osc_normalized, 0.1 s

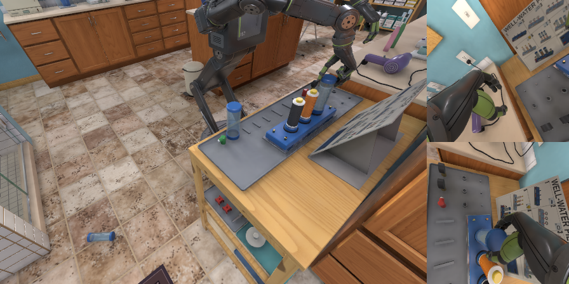R 559 -9 980, -19 -27 -95, 59 74 -33, 54, tips 17 10 124, 24 79 125, 6 80 125, -10 43 56, -22 42 51. L 495 321 1048, 4 0 -100, -100 0 -4, 41, tips 15 -19 124, 23 -74 126, 6 -75 126, -10 -40 66, -22 -39 60. Base. Camera 862 -816 1379, -57 42 -70, 62 78 -3

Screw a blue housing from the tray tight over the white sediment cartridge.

[0.000, 0.000, 0.000, 0.000, 0.000, -0.014, -0.12, 0.000, -0.038, 0.000, 0.000, 0.020, 0.001, 0.000, 0.019, 0.000, 0.000, 0.000, 0.000, 0.000, 0.000, 0.000, 0.000, 0.000, 0.000, 0.000, 0.000, 0.000, 0.15, 0.000, 0.000, 0.000, 0.000, 0.000, 0.000, 0.000, 0.000, 0.000, 0.000, 0.000, 0.000, 0.000, 0.000, 0.000, 0.000, 0.000, 0.000]
